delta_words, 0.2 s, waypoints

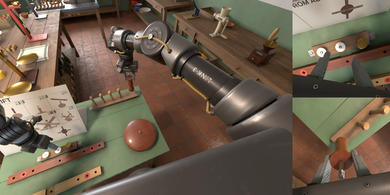R -103 526 545, 0 100 1, -99 0 11, 42. L -467 606 158, 0 100 0, 99 0 -14, 48. Base. Camera 703, 0 80 60, 100 0 0

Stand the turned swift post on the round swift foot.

R right 2 up 1 close 13 L right 0 B500500500
